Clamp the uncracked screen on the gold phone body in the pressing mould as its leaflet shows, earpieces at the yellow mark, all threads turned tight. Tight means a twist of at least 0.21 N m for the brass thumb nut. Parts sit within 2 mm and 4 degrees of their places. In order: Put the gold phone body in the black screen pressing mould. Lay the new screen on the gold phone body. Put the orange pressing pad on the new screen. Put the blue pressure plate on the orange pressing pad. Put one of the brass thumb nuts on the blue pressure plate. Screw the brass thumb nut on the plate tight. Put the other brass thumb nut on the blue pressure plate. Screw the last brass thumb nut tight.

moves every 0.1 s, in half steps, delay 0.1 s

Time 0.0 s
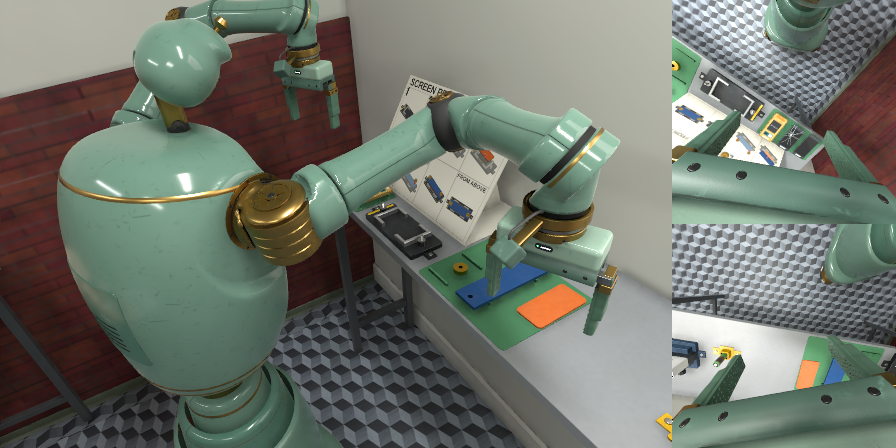C535 R551612351500600499424500565110e536574420 L475593483499600500423499564110e409541513

hold
B500501495
B501503483
B501505467
R499500498 L499500498 B502507452
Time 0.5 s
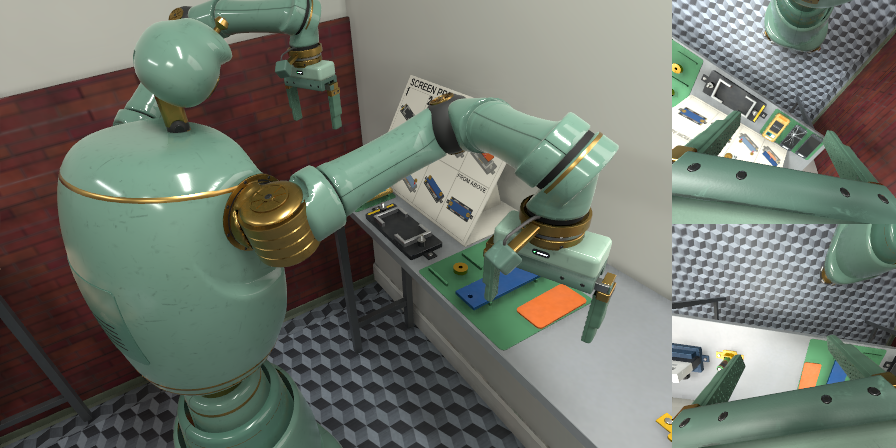C535 R548612347500600499426500567110e536575418 L477593482499600500426499567110e411541514

B502508439
B503510432
B503510430
L498498501 B503510431
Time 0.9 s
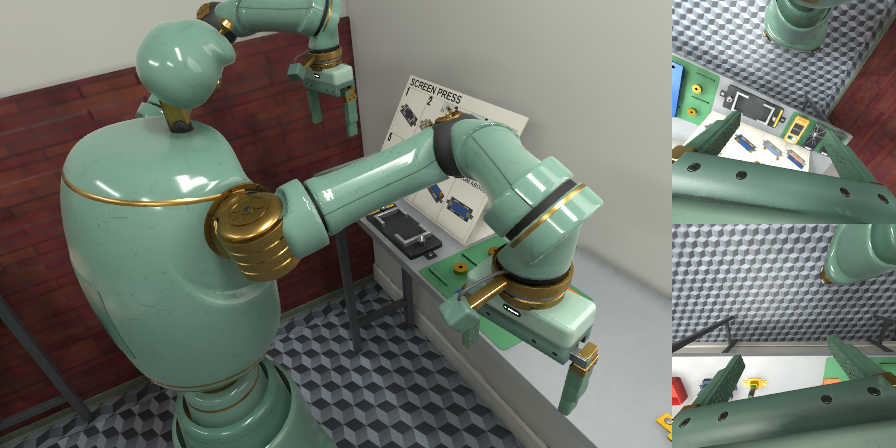C535 R533612326499600500439500579110e534575400 L487593471499600501439499579110e427541514

B502509437
B502508448
B501506463
B500503479
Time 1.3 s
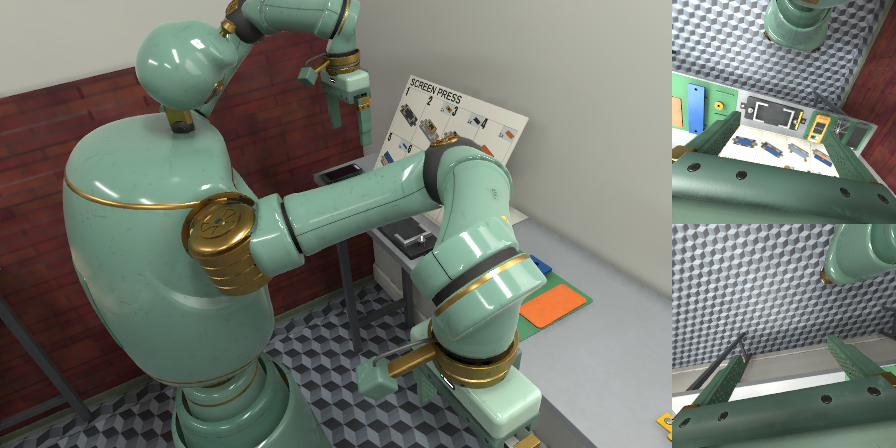C535 R516612309499600500453500588110e529574380 L495593459499600501453499588110e444541512

hold
hold
hold
hold
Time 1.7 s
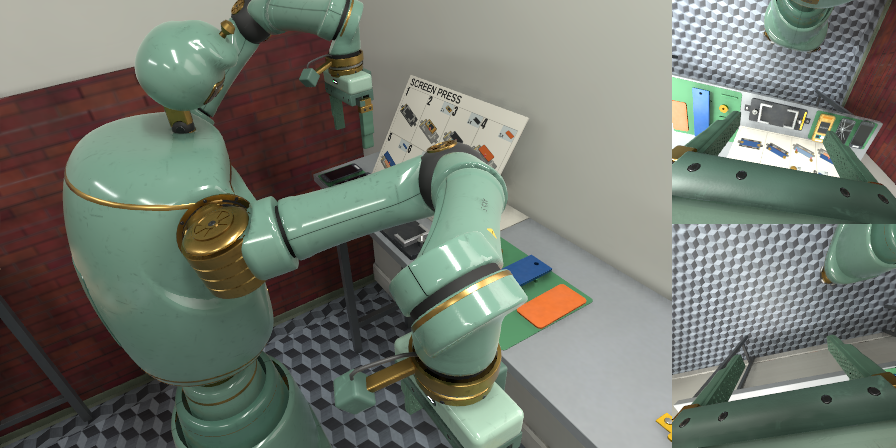C535 R513612306499600500455500589110e527574376 L496593458499600501455499589110e447541511

hold
R502496499498498501500
R508492499497494503500
R515486500493490505500e501510513
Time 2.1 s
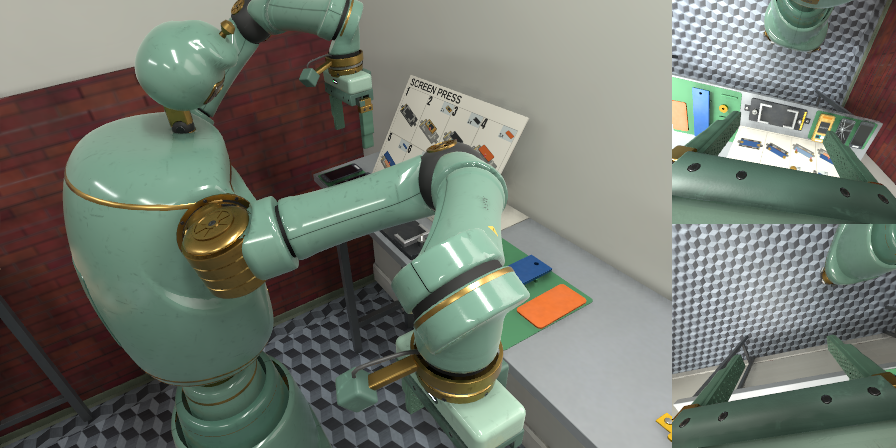C535 R514612306499600499454501589110e527575376 L495593458499600501455499589110e447541512

R522480500490484508500e502516514
R527476502488480512500e501520519
R535474505486476514500e502526521
R544470512483472516500e501532528
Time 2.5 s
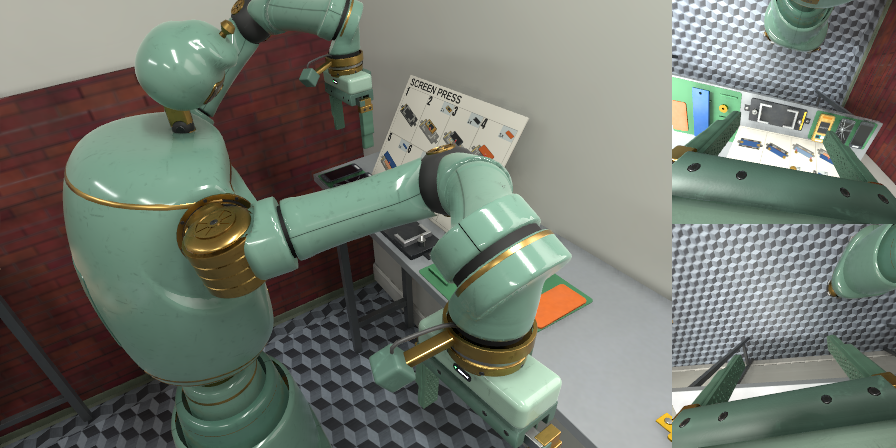C535 R519608307492599491444503583110e527577379 L495593458499600501455499589110e447541512

R553468517482468518500e500536530
R558468526479464524500e497540534
R565472536477462529500e496546536
R573476550476458531500e493550540
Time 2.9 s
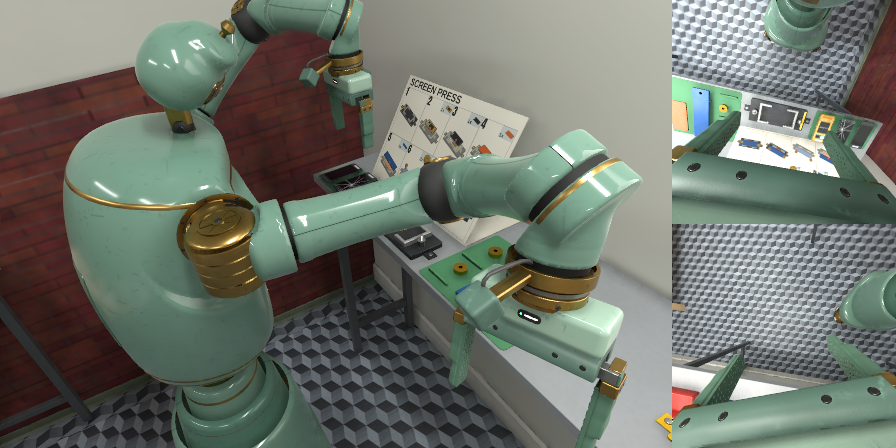C535 R533600312479593471423502563110e527587388 L495593458499600501455499589110e447541511

R578482563476456536500e489556541
R582492577474452541500e483560544
R581506592471450545500e478566546
R580522610470448549500e472572546
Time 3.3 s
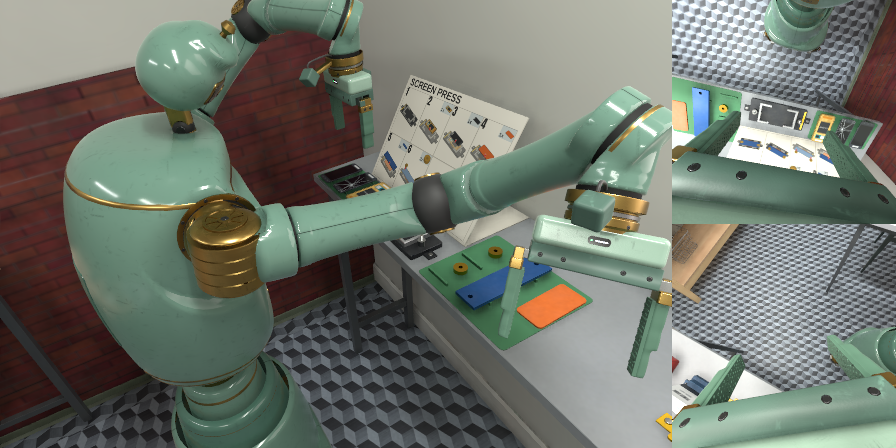C535 R548598325468580449408489539110e525596394 L495593458499600501455499589110e447541511

R575538623468448552500e466576544
R566546624461450553500e463578537
R551528592456460540500e472572511
R530482526452480514500e494554474
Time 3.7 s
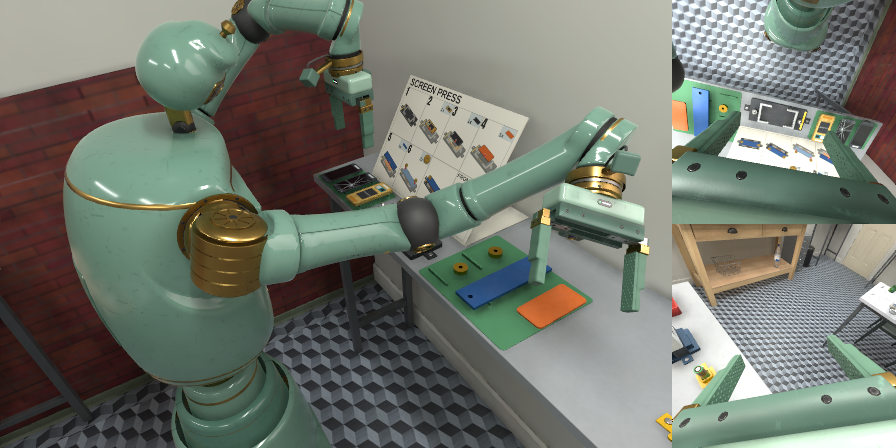C535 R563606351468549419409459512110e518611404 L496593458499600501455499589110e447541511

R513428464449496486500e513534438
R503392434447504470500e526518416
R495378435444504465500e527512404
R492376449439502467500e522510396
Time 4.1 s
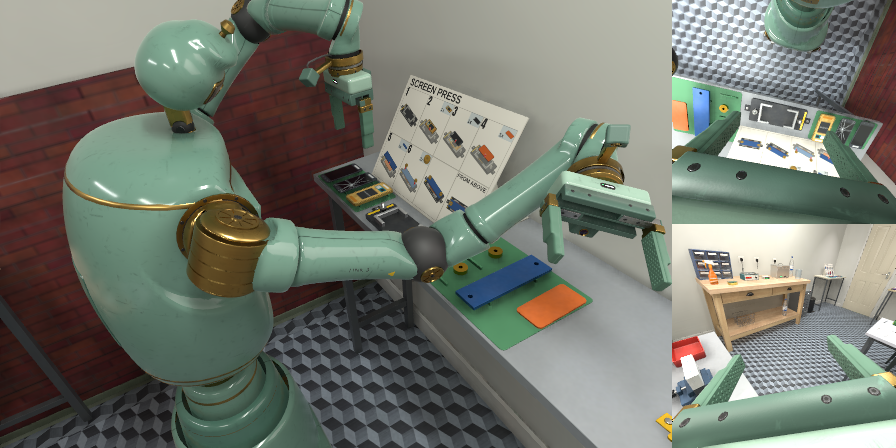C535 R566590344473518406406474522110e520619394 L495593458499600501455499589110e447541511

R491380467435498473500e516506392
R489390483431496479500e508504388
R492406501429494484500e501500387
R498422516427490491500e493496384
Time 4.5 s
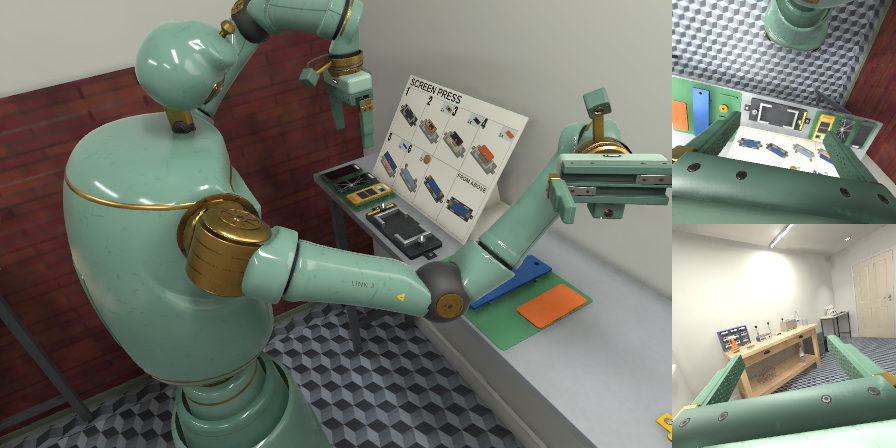C535 R565565340475471408403505525110e523621366 L495593458499600501455499589110e447541512

R503442529425488501500e486492382
R507460543416496517500e476488378
R510472565406524545500e466490382
R513482590402558562500e463494401
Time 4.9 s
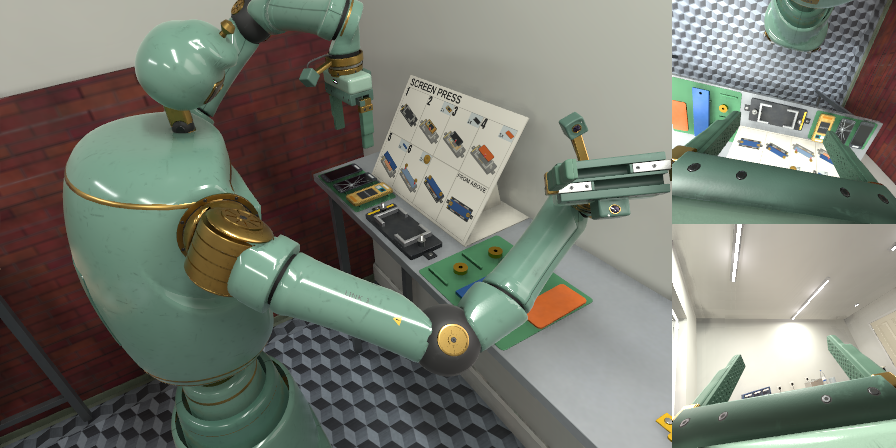C535 R566557349484422440402503522110e518619343 L495593458499600501455499589110e447541512

R523496607407582562500e468498427
R533516616410592550500e468500444
R541542619408594538500e471498451
R534562633398594516500
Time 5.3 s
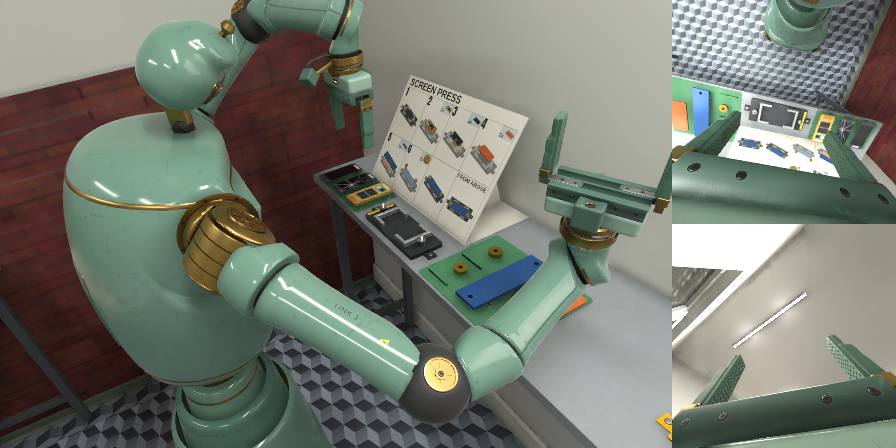C535 R574561373503400506436503577110e512619330 L495593458499600501455499589110e447541512

R491552646397574480500
R440522637411536448500
R407500614429502434500e517448493
R401500591438486435500e520444501
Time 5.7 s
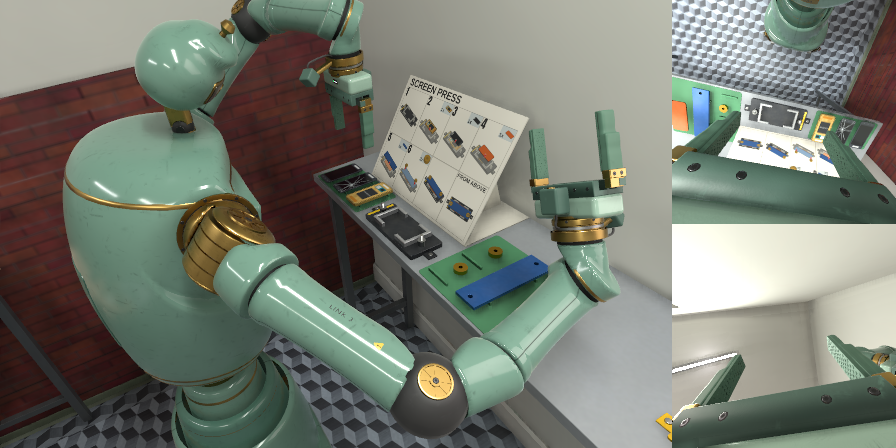C535 R568569398493419559470558576110e511616326 L495593458499600501455499589110e447541512

R410514574442484438500e519446503
R423530560441486440500e514450503
R439544547440490443500e512452502
R458554530439492447500e509452501
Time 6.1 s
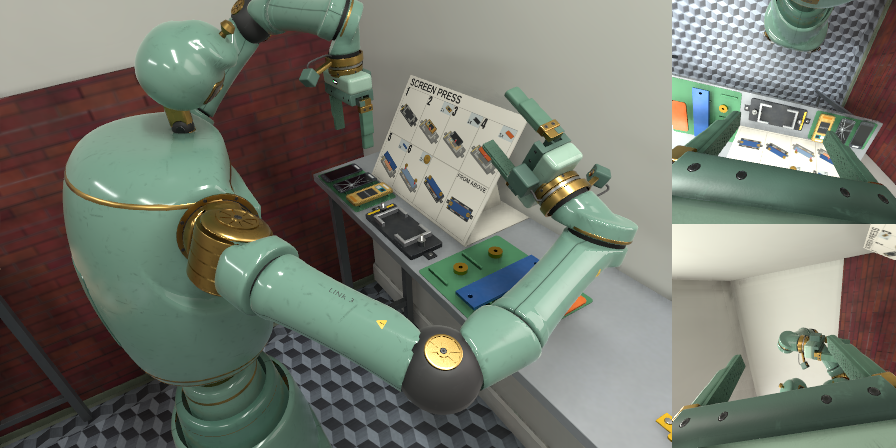C535 R552574412460460582496591542110e514605327 L495593458499600501455499589110e447541511

R473564518438494450500e507454501
R485572506438498454500e507458501
R494576496439498458500e505462502
R501582487440498464500e503464501
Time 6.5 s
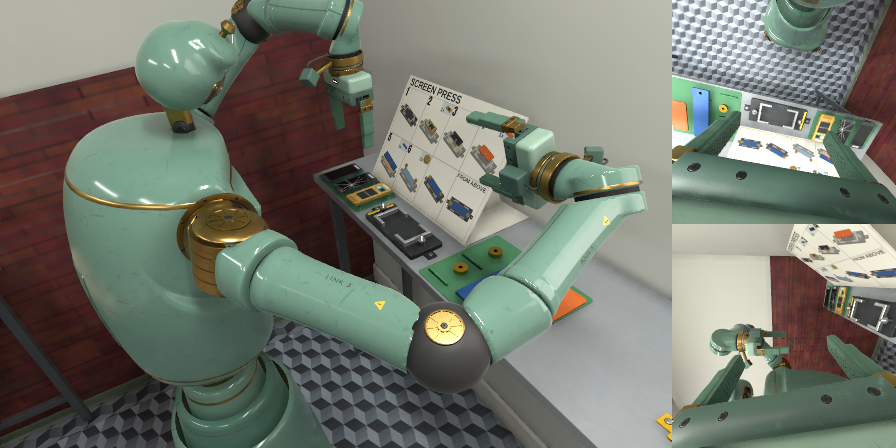C535 R547589416452513587527596500110e516596327 L495593458499600501455499589110e447541511

R507584475439498469500
R513582464440498471500
R519572457444500474500
R523562451444504475500
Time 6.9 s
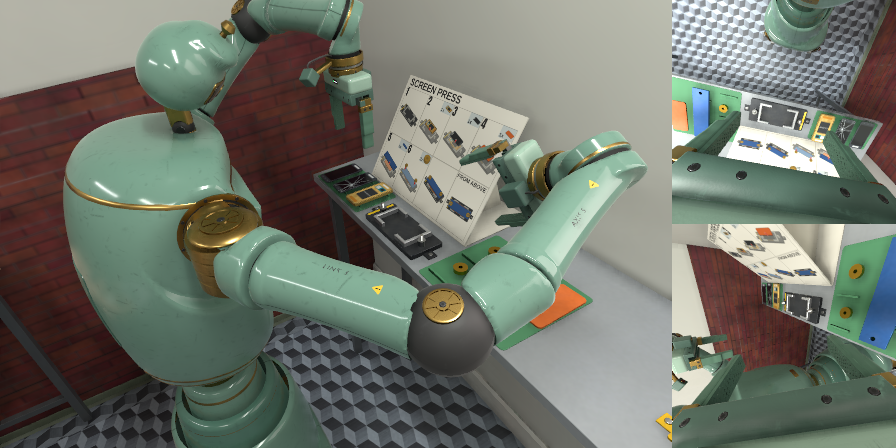C535 R549606409459557571546580462110e516590327 L495593458499600501455499589110e447541511

R528552447447506476500
R531542444450508478500
R533532443455508480500
R533524443457510481500
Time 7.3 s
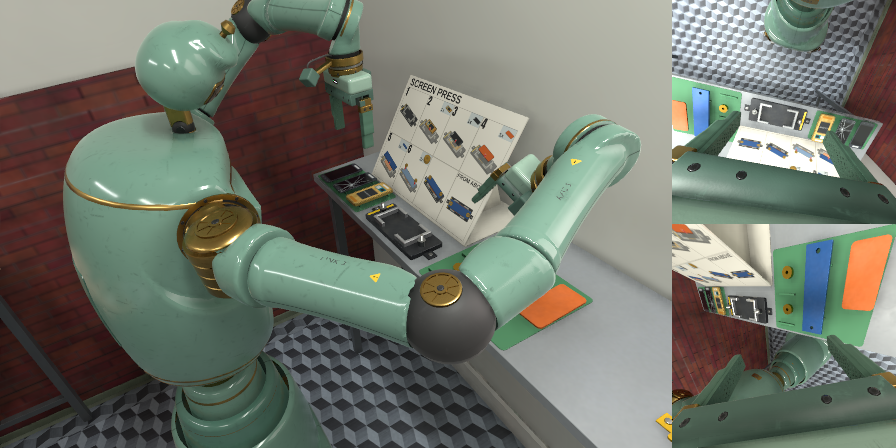C535 R555616398472585546554553434110e516586328 L495593458499600501455499589110e447541511

R530516447462510481500
R528510447465510482500
R527506450470510484500
R525502455472510485500
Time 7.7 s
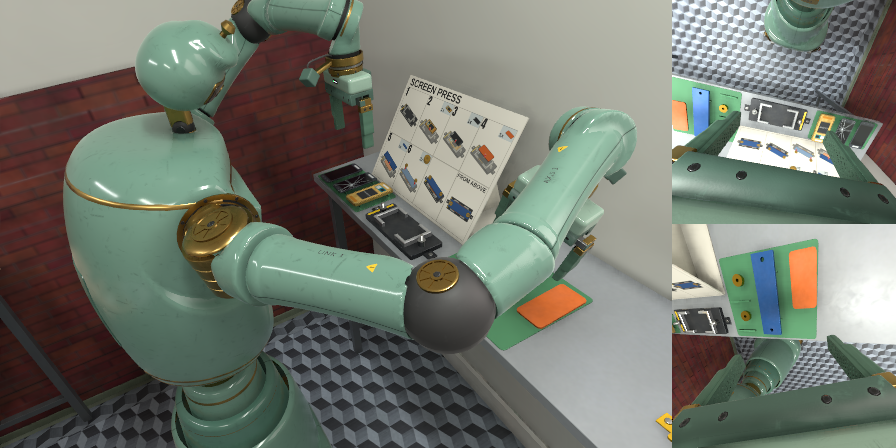C535 R562620385488597520553524418110e516581328 L495593458499600501455499589110e447541512

R521500461475510487500
R517496467480508489500
R514496470483506490500
R512496476485506491500
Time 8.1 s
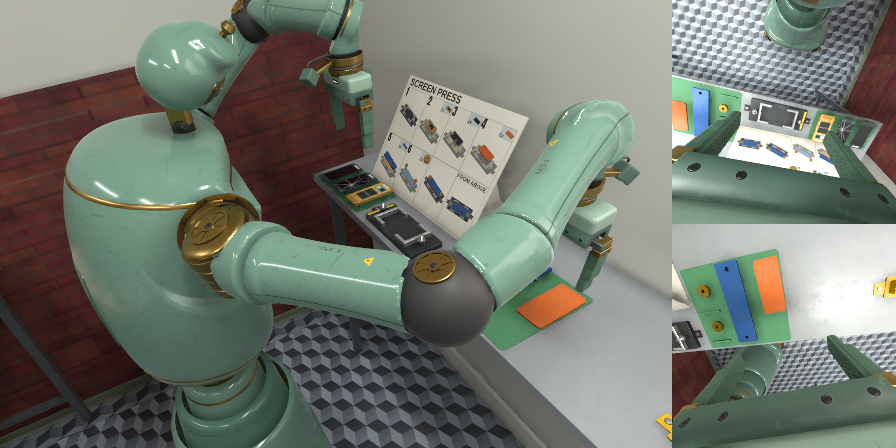C535 R566620378496600507549509413110e516579328 L495593458499600501455499589110e447541512

R509496481489506494500
R506496489494504496500
R501498493
R500498496497500499500
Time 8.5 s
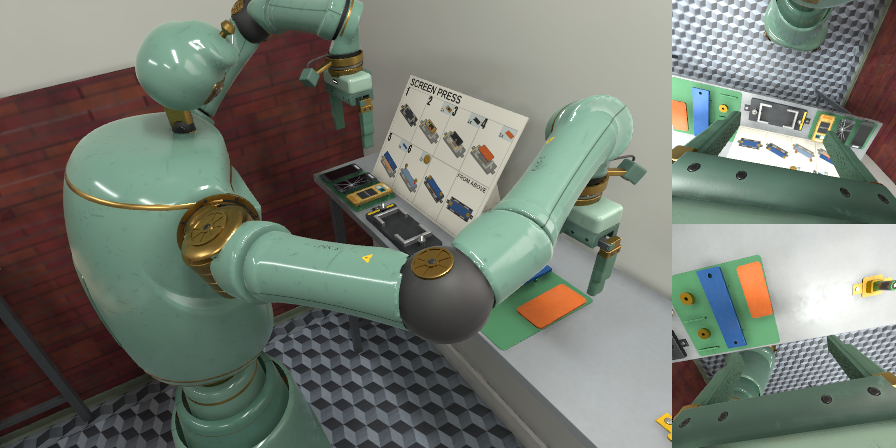C535 R568619375500600501546501411110e515578328 L495593458499600501455499589110e447541512

hold
R499498503
hold
L498498501500502500466
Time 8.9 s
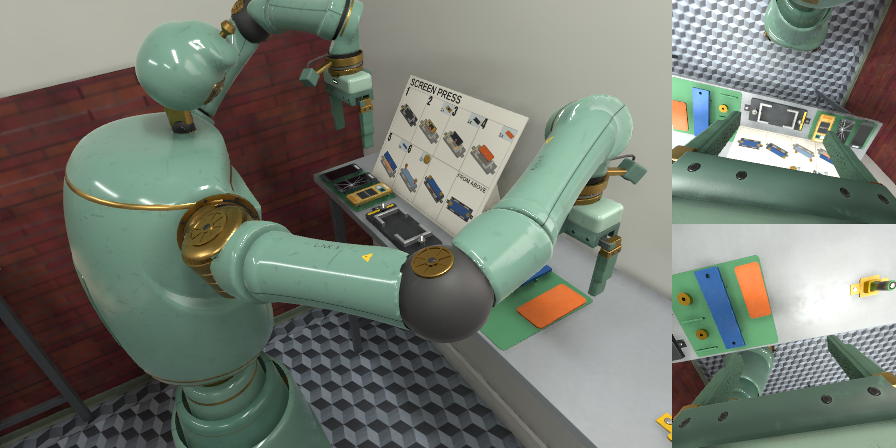C535 R568619375500600500546500411110e515578328 L495593458499600501455499589110e447541512

L499492507500512500500e505512511
L501488517500530500500e508524520
L502490536500556500500e509534531
L504492550500580500500e506542541
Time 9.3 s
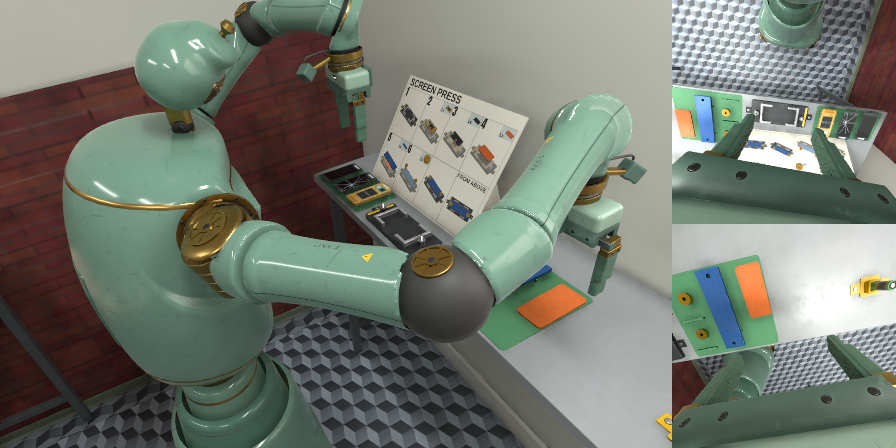C535 R568619375500600500546500411110e515578328 L496592460499600501469499595076e448544514

L503494559500596500500e504550546
L504496563500604500500e501552545
L505500565500608500500e490534539
L505500565500608500500e481514532
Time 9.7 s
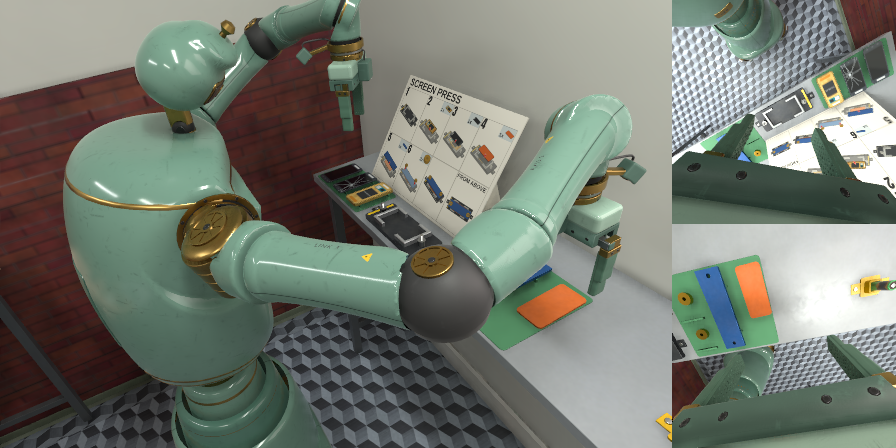C535 R568619375500600500546500411110e515578328 L497591473500600500538500592076e449554523

L503498564502608499500e477508529
L503498564501608497500e477510529
L503500566502608499500e478510526
L503500566502608499500e482514525
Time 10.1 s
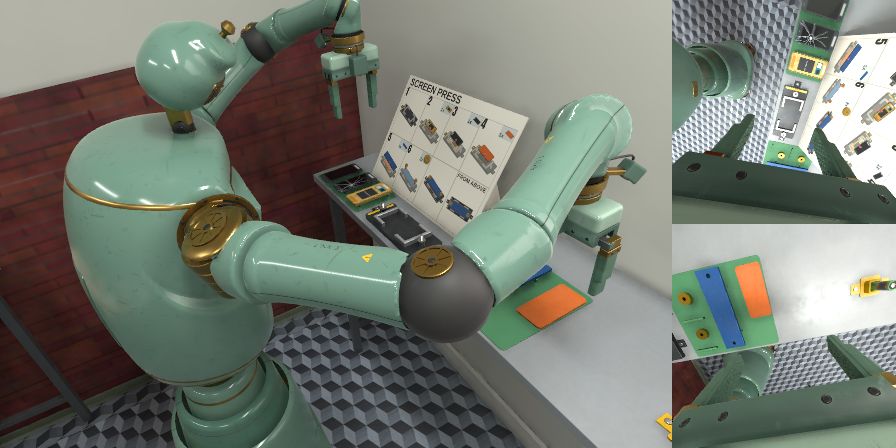C535 R568619375500600500546500411110e515578328 L498591487500600500593500537076e444557530

L503502564500608500500e484518524
L503510566500610500500e481524527
L503538566501608497500e485540532
Re502498499 L504570561501600497500e487564536
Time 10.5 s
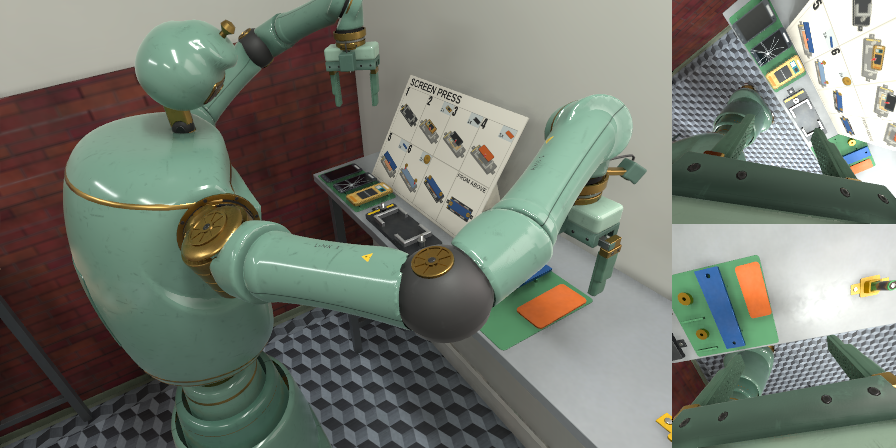C535 R568619375500600500546500411110e515578328 L499592500499600499592500460076e441561535

L503602549502580499500
L502620536502562499500
L501626523502542499500
L501628517502528499500
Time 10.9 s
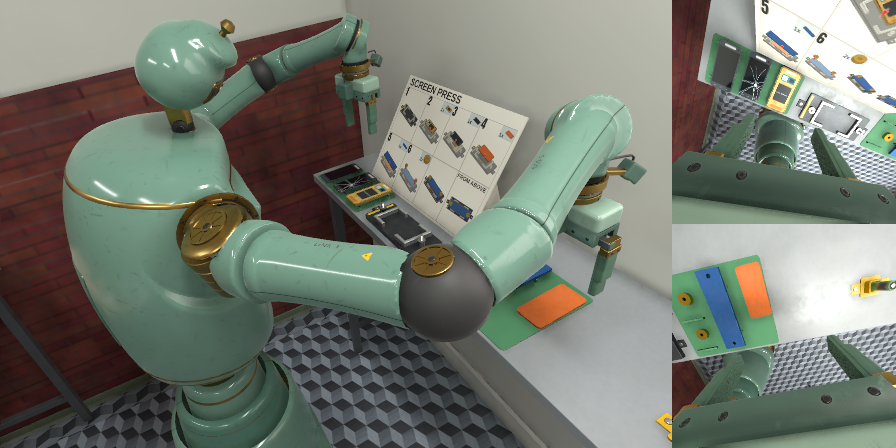C535 R568619375500600500546500411110e515577328 L500614510500600500558500418076e439579542

L498630512502520499500
L499628509500514500500
L500618504500508500500
L499604503e487584490
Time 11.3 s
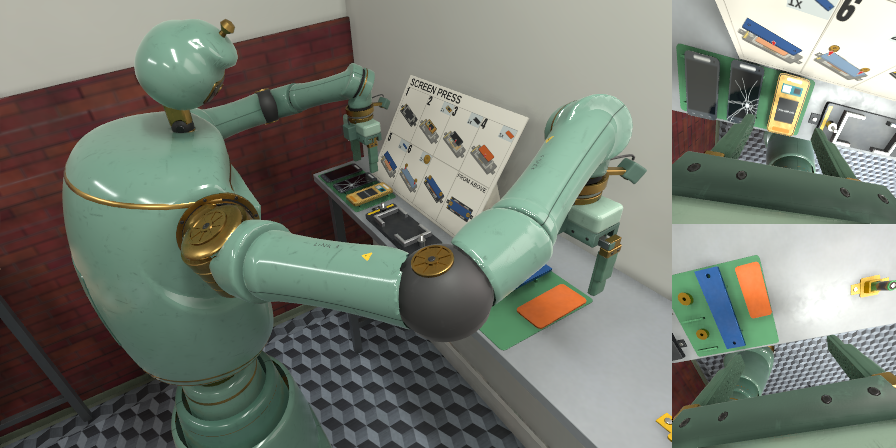C535 R568619375500600500546500411110e515577328 L500641512499600500546500411076e437600544

L498574501e489564489
L500546500
L499524498
L499512498
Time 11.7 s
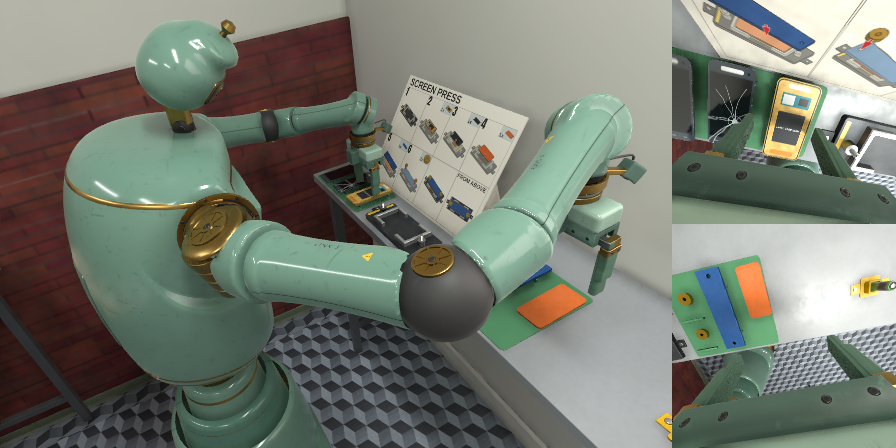C535 R568619375500600500546500411110e515578328 L500656512499600500545500411076e435615542

L500504500
hold
hold
hold
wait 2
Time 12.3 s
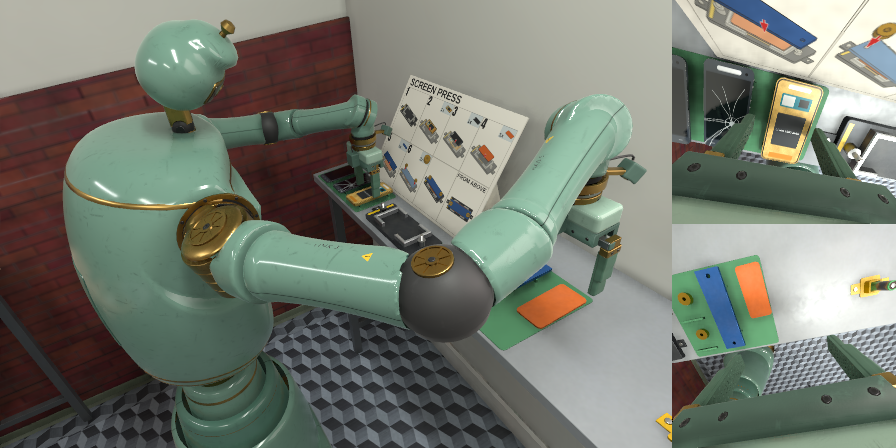C535 R568619375500600500546500411110e515578328 L500657512500600500545500411076e435615541

L497498499
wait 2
L499498498
L502502495500502500500
L504506490
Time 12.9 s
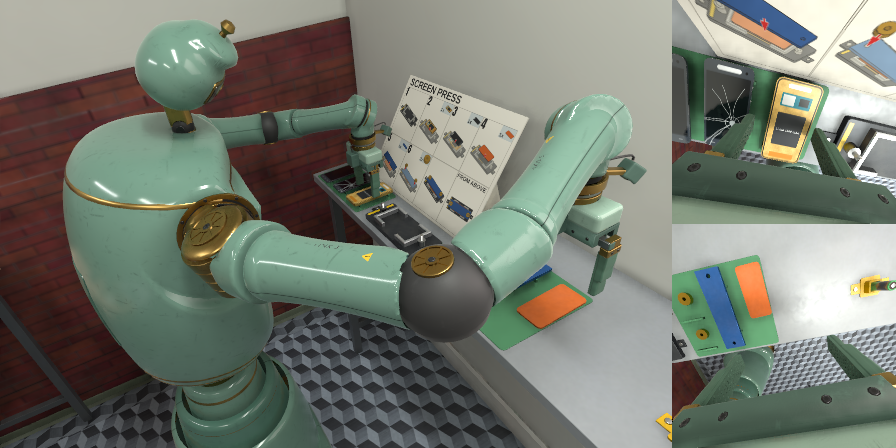C535 R568619375500600500546500411110e515578328 L500657512500600500545500411076e435615542

L502512490
L500512496
L499510498
hold
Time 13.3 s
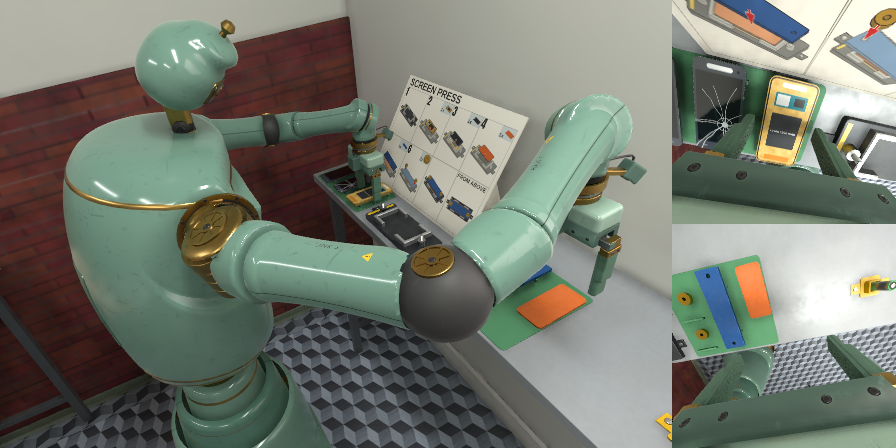C535 R568619375500600500546500411110e515578328 L501659511499600500545500410076e436616540

hold
L500500500
hold
hold
L497498499499502498460
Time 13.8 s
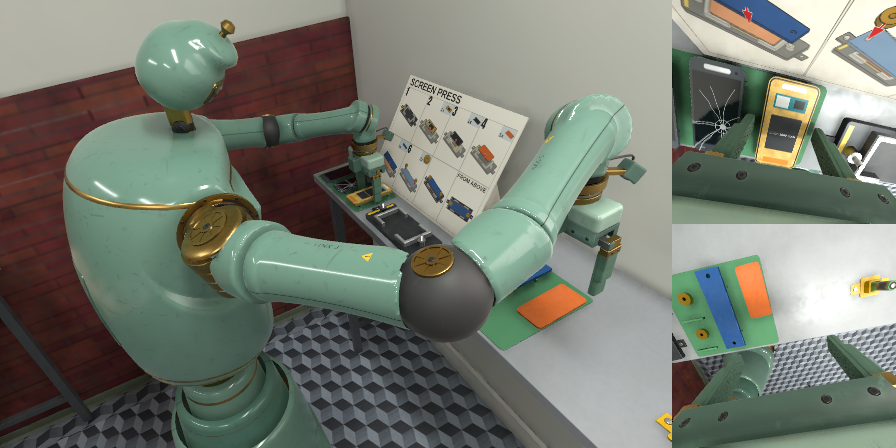C535 R568619375500600500546500411110e515578328 L501660511500600500545500411076e436617540

L497498499499502498460
L498500501500500500460
L500500500500500500490
L500498500500500500490
L500486500500500500490
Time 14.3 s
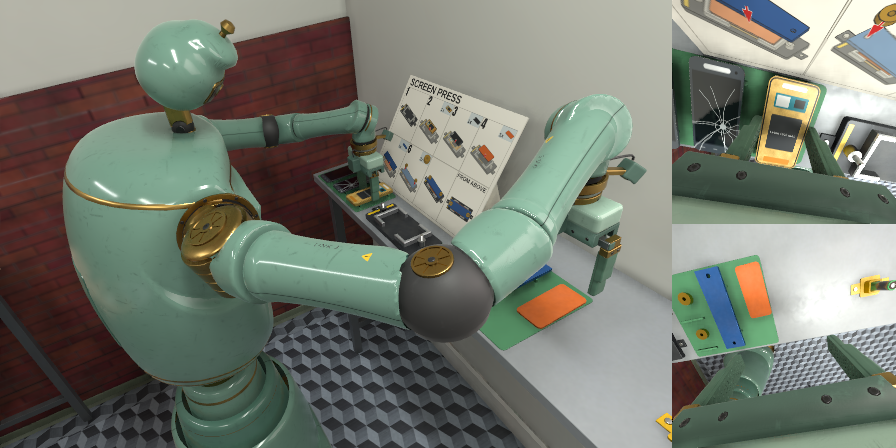C535 R568619375500600500546500411110e515578328 L501660511500600500544500410057e435617540

L501472497502496499500
L506458482502480499500
L513452464500464500500
L521460450498450501500
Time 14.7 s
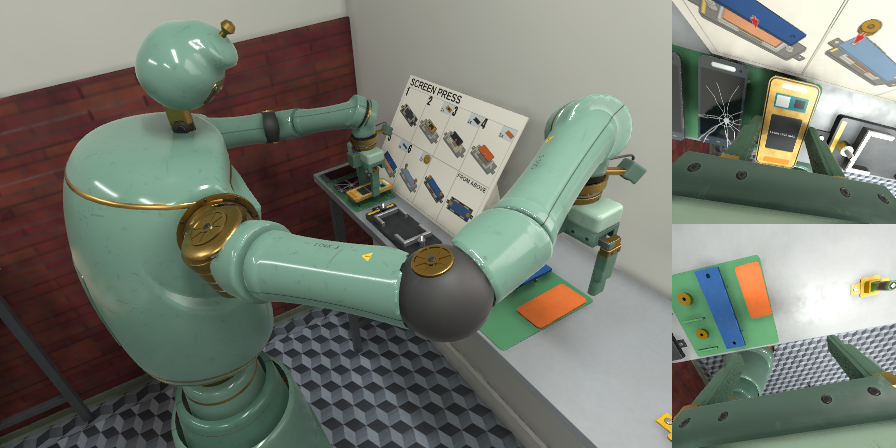C535 R568619375500600500546500411110e515578328 L501655509500600500549500413057e437613541

L524474443498440501500
L524484438500434500500
L524490438500434500500
L524494438499434498500
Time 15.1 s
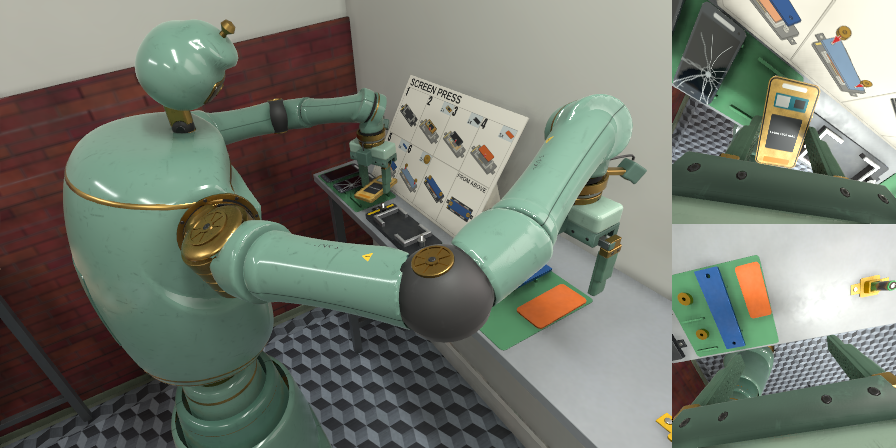C535 R568619375500600500546500411110e515578328 L506649498500600500580500440057e446605537

L525496440499434498500
L525500440500434500500
L525502440500434500500
L525504440499436498500
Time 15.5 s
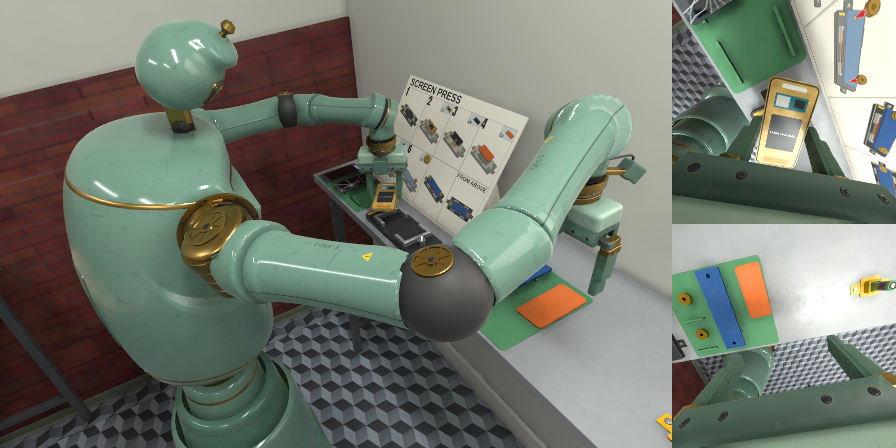C535 R568619375500600499546500411110e515578328 L511649485500600501599500485057e454600530

L523506441499436498500e534492458
L519510447497444499500
L517514456498454501500
L512518471500468500500
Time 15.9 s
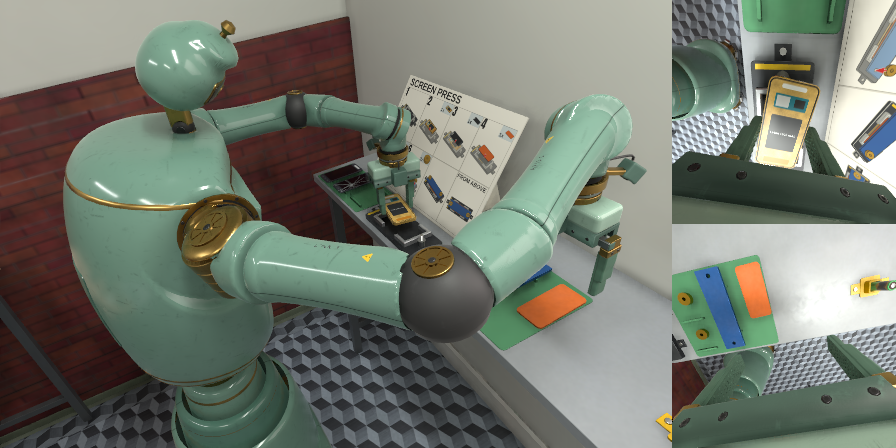C535 R568619375500600500546500411110e515578328 L516651473500600500596500529057e461598521

L506518482499482498500
L501514493
L499508498500498500500
hold
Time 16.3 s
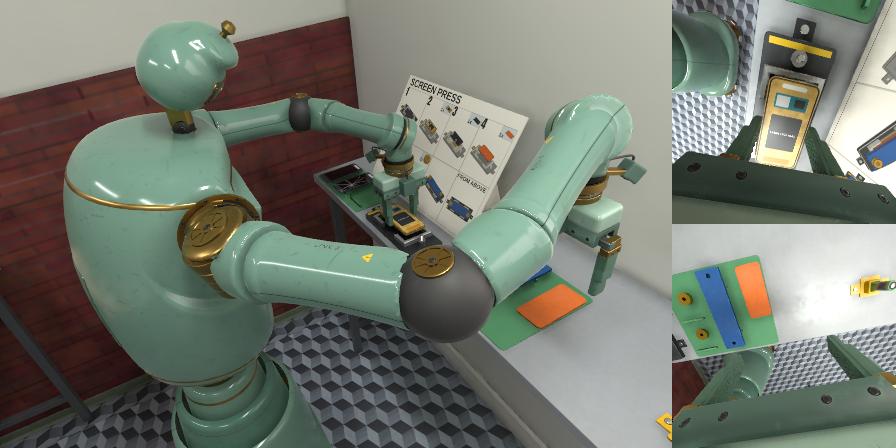C535 R568619375500600500546500411110e515578328 L518654469500600500590500544057e463599517

hold
hold
hold
L497502499
L497506499500502500500
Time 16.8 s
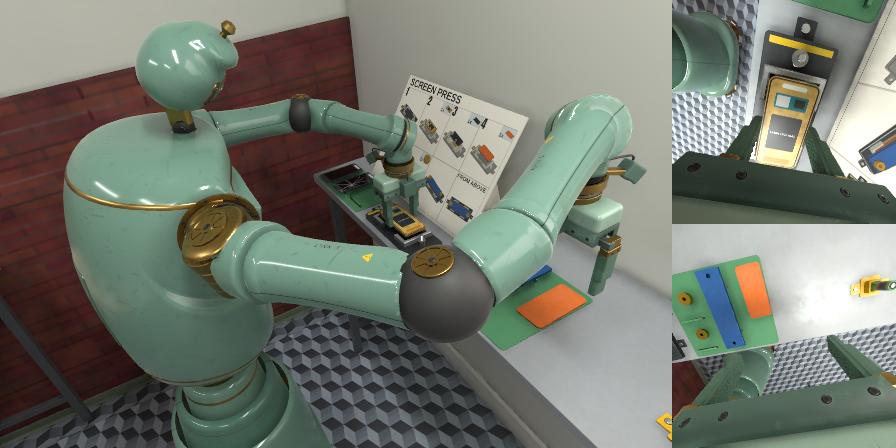C535 R568619375500600500546500411110e515578328 L518655469500600500590500545057e464599517

L497508499
L497508499
L497510499
L498510501
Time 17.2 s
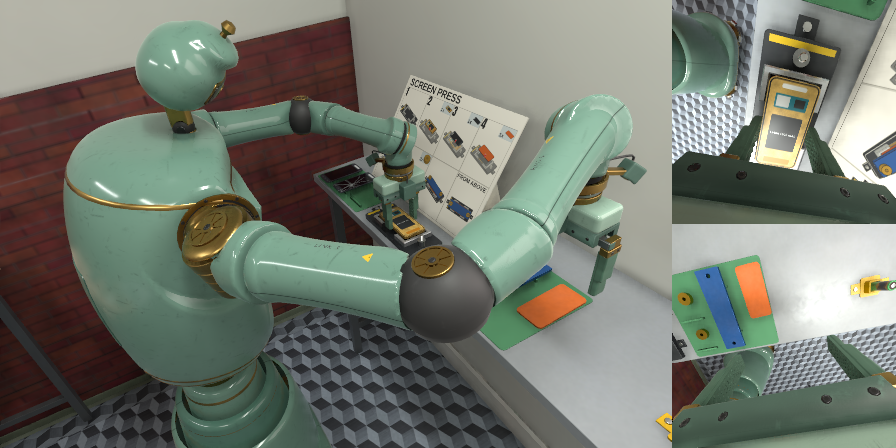C535 R568619375500600500546500411110e515578328 L518657469500600500590500544057e463600517

L500510500
L500510500
hold
L498502501
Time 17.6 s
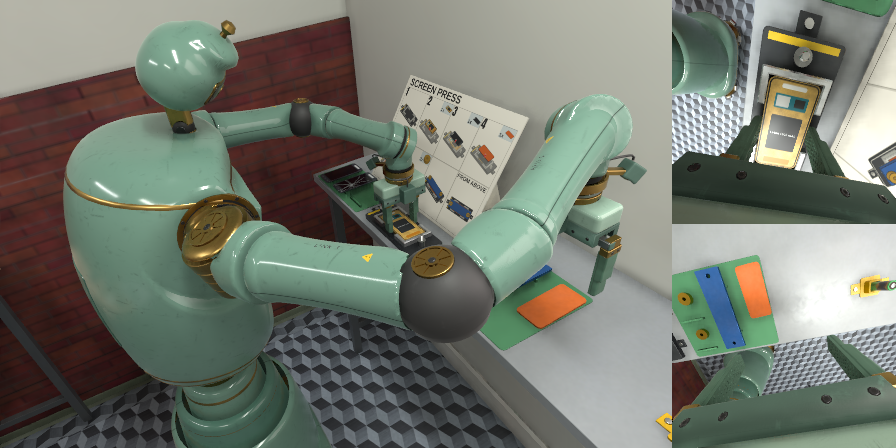C535 R568619375500600500546500411110e515578328 L518659469500600500590500544057e463602517

hold
hold
R504492509502500499466 L500500500500500500514
R511486526 L500498500
